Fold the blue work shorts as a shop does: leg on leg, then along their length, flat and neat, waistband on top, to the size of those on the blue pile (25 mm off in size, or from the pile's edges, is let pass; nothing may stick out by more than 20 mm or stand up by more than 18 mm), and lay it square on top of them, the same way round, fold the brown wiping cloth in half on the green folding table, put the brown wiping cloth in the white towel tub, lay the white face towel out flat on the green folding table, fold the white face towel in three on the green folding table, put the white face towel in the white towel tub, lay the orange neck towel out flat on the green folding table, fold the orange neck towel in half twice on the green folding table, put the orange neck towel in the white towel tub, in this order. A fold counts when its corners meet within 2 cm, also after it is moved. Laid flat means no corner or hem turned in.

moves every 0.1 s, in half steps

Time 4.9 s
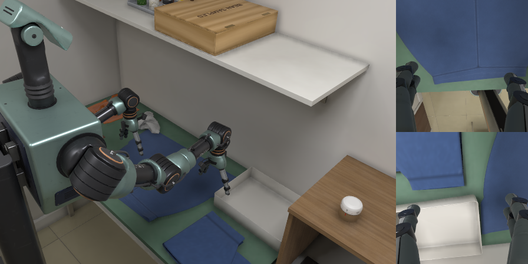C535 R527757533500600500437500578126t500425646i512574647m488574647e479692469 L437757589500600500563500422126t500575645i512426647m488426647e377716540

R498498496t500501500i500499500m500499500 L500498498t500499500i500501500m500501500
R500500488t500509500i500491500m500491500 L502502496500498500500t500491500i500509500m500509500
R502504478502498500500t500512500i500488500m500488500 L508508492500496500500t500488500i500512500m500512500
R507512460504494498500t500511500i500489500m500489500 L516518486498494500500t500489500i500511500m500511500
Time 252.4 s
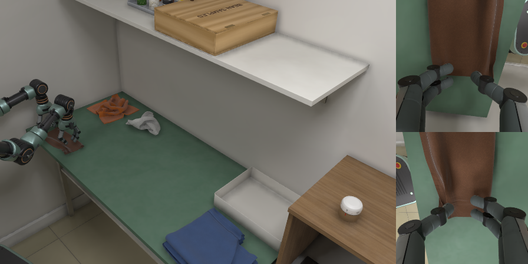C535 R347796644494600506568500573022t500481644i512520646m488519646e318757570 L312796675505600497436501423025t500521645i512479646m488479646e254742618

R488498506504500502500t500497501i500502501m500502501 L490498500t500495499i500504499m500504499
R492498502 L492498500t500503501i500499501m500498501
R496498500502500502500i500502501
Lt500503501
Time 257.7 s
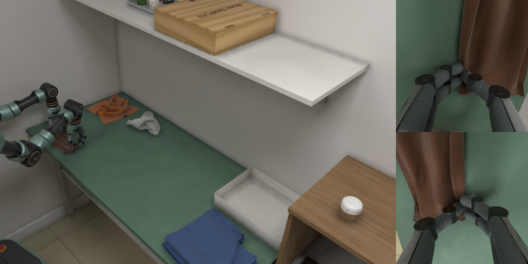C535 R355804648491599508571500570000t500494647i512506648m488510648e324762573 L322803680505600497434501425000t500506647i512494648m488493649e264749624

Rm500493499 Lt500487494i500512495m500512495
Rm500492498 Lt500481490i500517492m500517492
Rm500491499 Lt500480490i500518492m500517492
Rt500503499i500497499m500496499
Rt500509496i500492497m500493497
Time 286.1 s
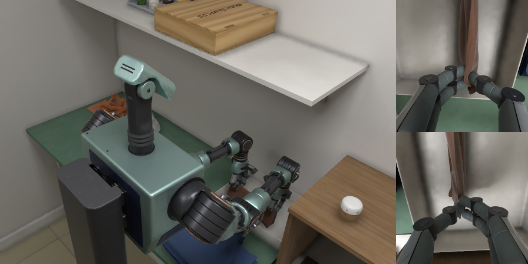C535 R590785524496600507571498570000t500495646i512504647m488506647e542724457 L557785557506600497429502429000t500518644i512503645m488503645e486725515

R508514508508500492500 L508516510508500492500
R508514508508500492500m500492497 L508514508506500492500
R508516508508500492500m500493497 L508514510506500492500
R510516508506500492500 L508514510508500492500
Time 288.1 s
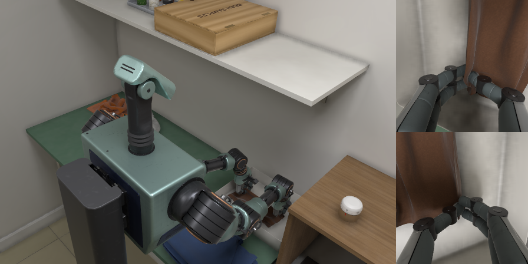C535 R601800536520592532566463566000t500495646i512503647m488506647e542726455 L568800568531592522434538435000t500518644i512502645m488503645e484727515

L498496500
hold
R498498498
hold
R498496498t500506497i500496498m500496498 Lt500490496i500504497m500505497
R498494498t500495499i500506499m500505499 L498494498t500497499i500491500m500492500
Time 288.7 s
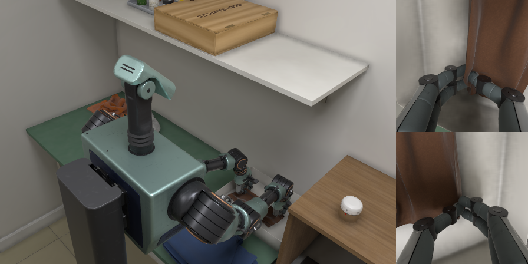C535 R601800536520592532566463566000t500495646i512503647m488506647e542726455 L569800569531592522434538435000t500518644i512502645m488503645e484727515

R498494498t500485500i500516500m500514500 L498492498t500504501i500479502m500478502
R498494498t500482500i500518500m500516500 Lt500507502i500477502m500477502
R498492498i500515500 L498494498i500482502m500480502
Ri500508500 L498492498m500490500
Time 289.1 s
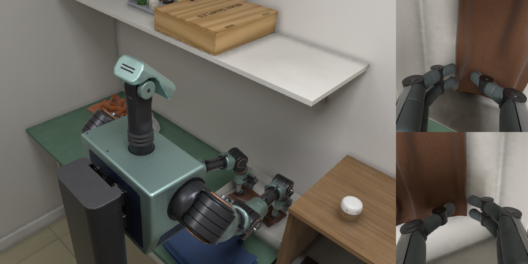C535 R601800536520592532566463566021t500480646i512518647m488518647e542726455 L569800569531592522434538435021t500521645i512483646m488484646e484727515

R496494498t500498500i500503500 L498492498m500496500
R496492498 L498492498i500499500
R498490498 L498490498
R498486498 L498488498498502500500
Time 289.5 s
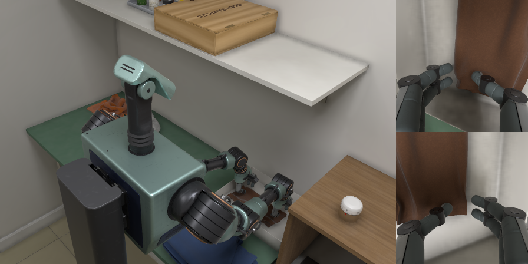C535 R601798536520592532566463566029t500476646i512522647m488522647e541726455 L569798569531592522434538435029t500524645i512478647m488478647e483727515

R498478498500500502500 L498480498496502500500
R498472498 L496470500496502500500
R498466496498498504500 L496466498494502500500
R496462496498498506500 L496462496492502500500
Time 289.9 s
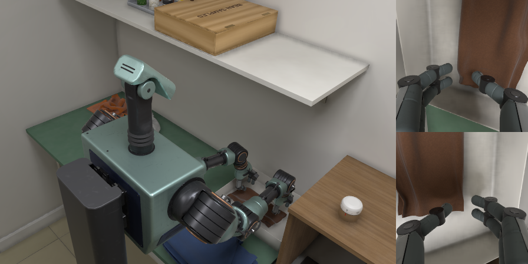C535 R601793535518593532566465566029t500476646i512522647m488523647e541727455 L568793568532593518433535434029t500524646i512478647m488478647e483728515

R496460494498500506500 L494460496492502500500
R494460494498500508500 L492460496492502502500
R492460492496498510500 L490460494490500502500
R492458490496498508500 L490460492490500502500
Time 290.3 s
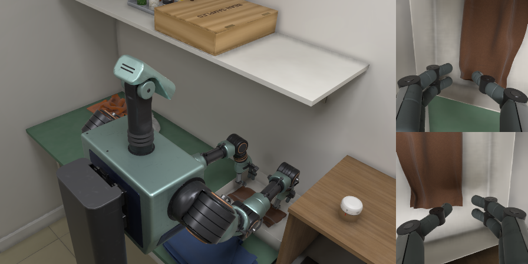C535 R600785534512595530568470567029t500476646i512522647m488523647e542726455 L567785567531594512433530433029t500524646i512478647m488478647e483728515

R490462490498500508500 L490464490492502502500
R488468490498500508500 L490466490492502502500
R492472490498498506500 L490472492494502502500
R494480494498498504500 L492480494496502502500
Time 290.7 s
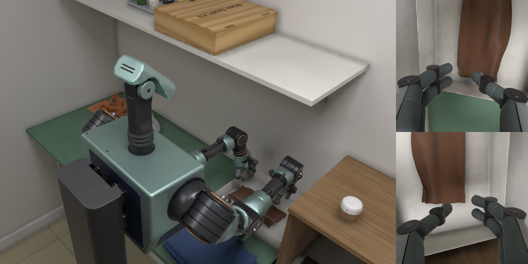C535 R598779533508596529569474568029t500476646i512522647m488523647e542726455 L566779566530595506432526432029t500524646i512478647m488478647e483727516

R496488496 L496488496
L498494498498500500500
hold
hold
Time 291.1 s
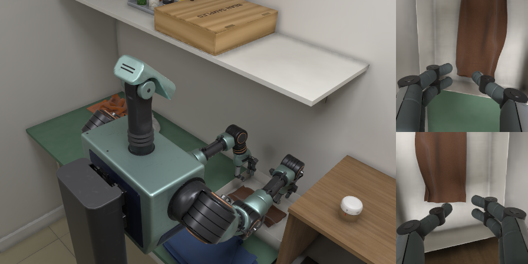C535 R598777532506596528569476569029t500476646i512522647m488523647e542726455 L565777565529596504431524432029t500524646i512478647m488478647e483727516

hold
B500501500
B501506501
B502512502
B502519503
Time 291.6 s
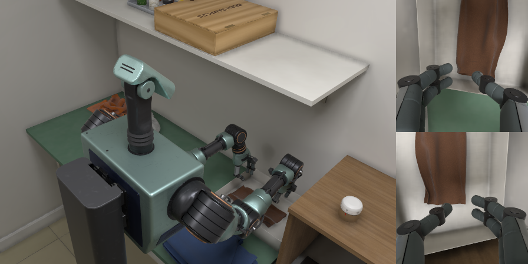C535 R597777534506596528568476569029t500476646i512522647m488523647e541726458 L564777567529596505431524432029t500524646i512478647m488478647e481727518

B502524503
B503530504
R494496500 B504535505
B505540506
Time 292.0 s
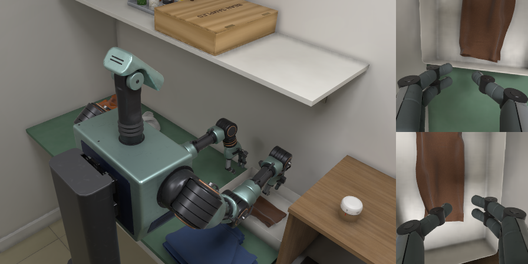C535 R587777546506596528568476570029t500476646i512522647m488523647e533726469 L554777579529596505432524431029t500524646i512478647m488478647e473727529

B505545507
B505549508
B505553508
B506558508
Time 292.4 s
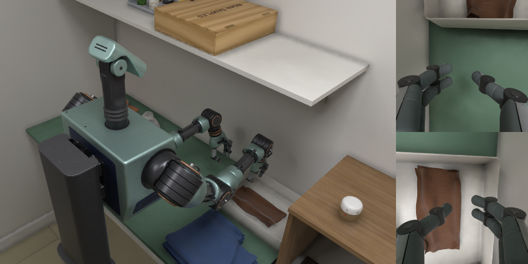C535 R572777566505596528566476571029t500476646i512522647m488523647e519726488 L538777598529596505434524429029t500524646i512478647m488478647e457727546

B507561509
B507565510
B507566510
B507569511
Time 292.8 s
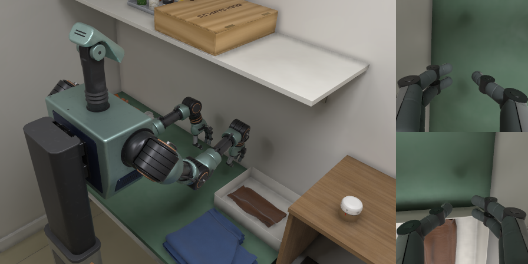C535 R551777592504596528564476573029t500476646i512522647m488523647e501726512 L516777623529596506436524427029t500524646i512478647m488478647e437727569

B507571511
B507573511
B508573511
B508572511
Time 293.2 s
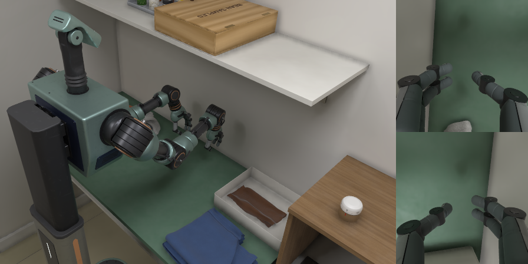C535 R527777620503596528561476575029t500476646i512522647m488523647e479726538 L491777650529596507438524425029t500524646i512478647m488478647e414727593

B508574511
B507573511
B507571511
B507568510
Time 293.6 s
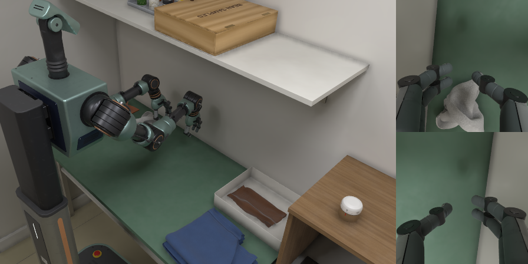C535 R501777648502596528559476577029t500476646i512522647m488523647e456726564 L464777676528596508441524423029t500524646i512478647m488478647e390727617

B507566510
B507563509
B506560509
B506555508
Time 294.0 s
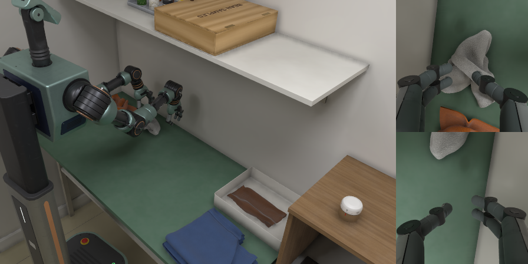C535 R478777672502596528557476579029t500476646i512522647m488523647e436726586 L440777699528596509443524422029t500524646i512478647m488478647e367727637

B505552508
B505549507
B505543507
B505539506
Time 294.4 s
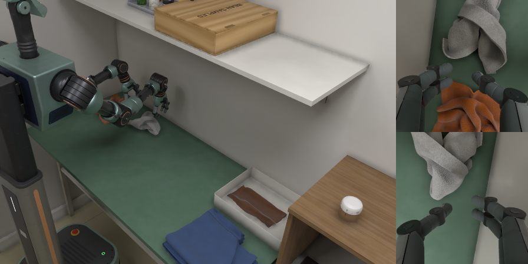C535 R459777689501596528555476580029t500476646i512522647m488523647e419726603 L421777716528596509445524420029t500524646i512478647m488478647e350727652

B503532505
B503527504
B502522503
B502517502
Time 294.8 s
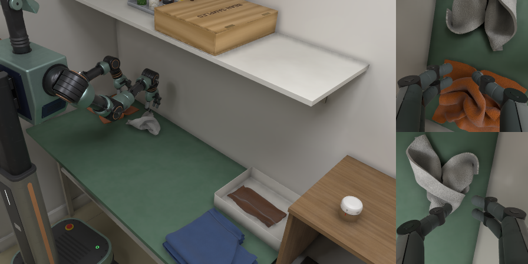C535 R449777699501596528554476581029t500476646i512522647m488523647e409726613 L410777725528596510446524420029t500524646i512478647m488478647e339727661

B501510502
hold
hold
hold
